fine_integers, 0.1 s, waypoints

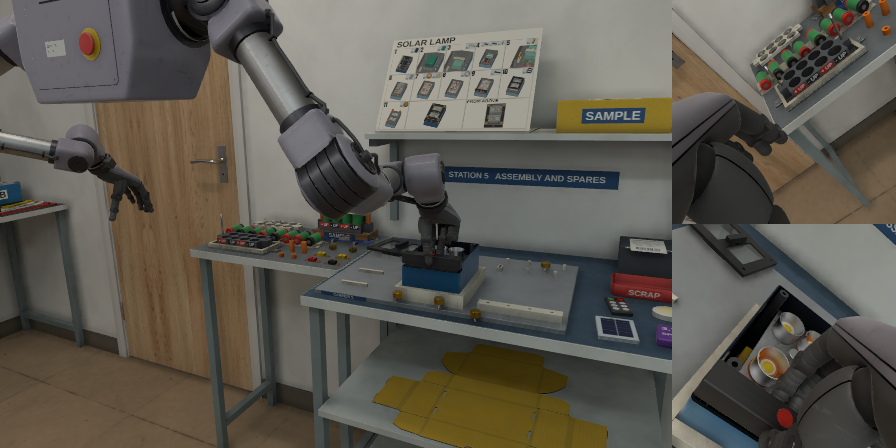R 404 -440 114, -2 1 -100, 100 2 -1, 17, tips 15 29 124, 22 61 125, 5 61 126, -12 43 56, -28 40 51. L 275 360 178, 0 0 -100, -100 0 0, 96, tips 15 12 123, 26 -105 124, 5 -106 125, -16 -106 122, -40 -102 103. Base. Camera -630 -778 451, 85 47 -23, 48 -88 -3
40393,-44019,11439,-21900,-22296,77,1711,1542,2893,12405,2169,6102,12542,500,6106,12550,-1178,4302,5606,-2769,3989,5066,27458,36007,17830,-22213,22214,2,9600,1504,1200,12308,2592,-10544,12443,500,-10621,12530,-1612,-10636,12167,-3973,-10203,10318,0,0,0

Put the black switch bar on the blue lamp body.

40420,-44029,11494,-21902,-22296,73,340,1831,5697,11344,2066,4573,11949,500,4865,12010,-1170,4311,5609,-2746,3997,5059,27400,35980,17817,-22220,22212,1,9600,1500,1194,12310,2591,-10540,12445,500,-10616,12531,-1612,-10635,12168,-3972,-10201,10319,-41,-71,0
